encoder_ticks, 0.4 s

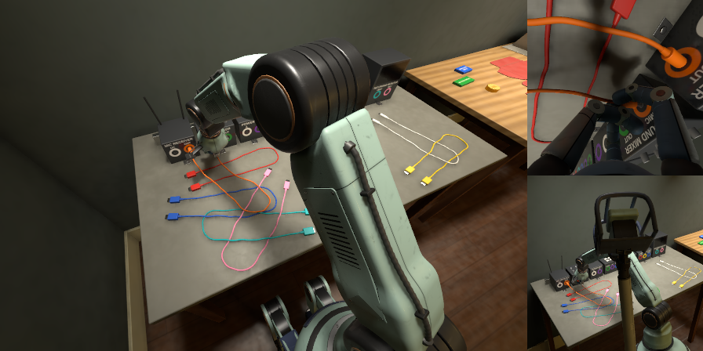R joints -14 29 87 -13 35 25, 598 124 40, 33 -1 -94, 94 -4 33, 13, tips 0 28 102, 8 0 128, -8 0 128. Torso joints 166. Base. Camera 48 180 589, 56 -25 -79, -41 -91 0
1894,2378,3042,1898,2442,2333,13,0,28,102,8,0,128,-8,0,128,166,0,0,2048

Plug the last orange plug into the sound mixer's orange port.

1896,2389,3033,1872,2403,2357,17,0,28,102,-10,0,114,10,-1,114,166,0,0,2048
